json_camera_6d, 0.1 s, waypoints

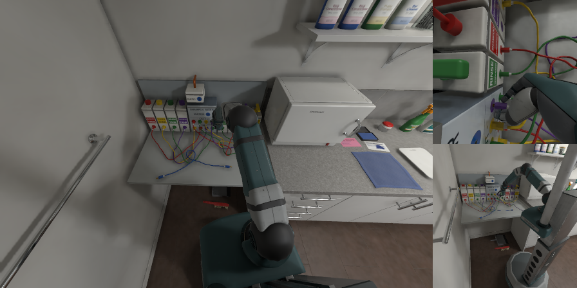R -25 -150 1040, -53 -24 81, 51 67 53, 11, tips 15 29 125, 15 66 126, 7 43 70. Base. Head -10 49. Camera 1660, 0 -65 -76
{"arm": {"position": [-0.025, -0.150, 1.040], "rotation": [0.677, -0.700, 0.227, 0.515, 0.671, 0.533], "gripper": 0.011, "thumb": [0.015, 0.029, 0.125], "index": [0.015, 0.066, 0.126], "middle": [0.007, 0.043, 0.070]}, "base": [0.000, 0.000, 0.000], "head": [-0.169, 0.861]}

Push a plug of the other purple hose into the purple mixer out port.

{"arm": {"position": [-0.028, -0.131, 1.032], "rotation": [0.605, -0.778, 0.171, 0.546, 0.562, 0.622], "gripper": 0.012, "thumb": [0.014, 0.028, 0.125], "index": [0.015, 0.066, 0.126], "middle": [0.006, 0.043, 0.074]}, "base": [0.000, 0.000, -0.001], "head": [-0.173, 0.862]}
